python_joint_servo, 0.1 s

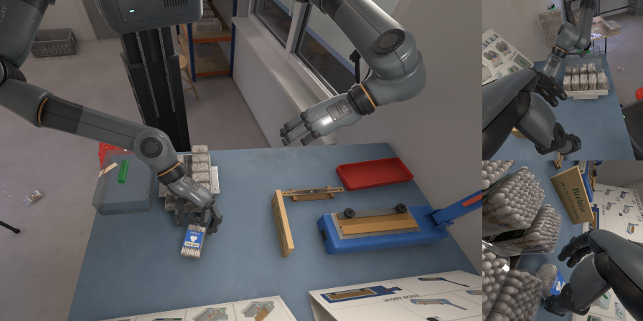R joints 37 49 -67 96 11 -41 21, 630 -152 50, 40 -34 -85, 64 77 0, 60, tips 17 8 124, 27 85 125, 6 85 125, -13 40 66. L joints 81 39 -72 46 132 -91 -61, 618 139 230, -39 0 -92, 1 100 0, 61, tips 17 -8 124, 27 -86 125, 6 -86 125, -13 -40 66. Torso joints 774. Camera 869 -224 617, -49 39 -78, 53 84 8
right.servo_j([0.646, 0.862, -1.169, 1.679, 0.186, -0.715, 0.366])
right.gripper.move(0.060)
right.move_thumb(0.017, 0.008, 0.124)
right.move_index(0.027, 0.085, 0.125)
right.move_middle(0.006, 0.085, 0.125)
right.move_ring(-0.013, 0.040, 0.066)
left.servo_j([1.405, 0.672, -1.261, 0.796, 2.307, -1.596, -1.059])
left.gripper.move(0.061)
left.move_thumb(0.017, -0.008, 0.124)
left.move_index(0.027, -0.086, 0.125)
left.move_middle(0.006, -0.086, 0.125)
left.move_ring(-0.013, -0.040, 0.066)
torso.move(0.774)

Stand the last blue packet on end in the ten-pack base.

right.servo_j([0.627, 0.832, -1.170, 1.617, 0.153, -0.673, 0.370])
right.move_thumb(0.017, 0.009, 0.124)
left.servo_j([1.405, 0.673, -1.261, 0.798, 2.308, -1.595, -1.058])
left.gripper.move(0.062)
